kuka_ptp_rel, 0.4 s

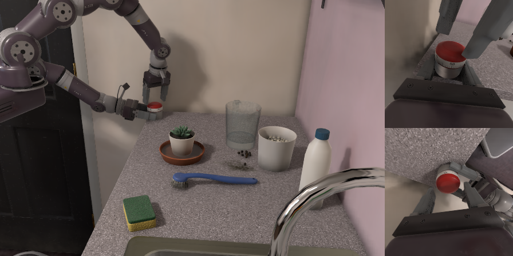R joints 31 51 11 78 23 41 -107, 504 -386 80, 14 22 -97, -85 53 0, 70. L joints -47 101 14 16 145 34 26, 503 -383 17, 40 -89 -21, -91 -41 -1, 60. Torso joints 834. Camera -681 -1048 563, 84 35 -41, 39 -92 2

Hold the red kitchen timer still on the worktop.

L: PTP_REL {A1 -0.01, A2 -0.09, A3 0.07, A4 0.04, A5 0.00, A6 -0.02, A7 0.02}
L: GRIP(50.3)
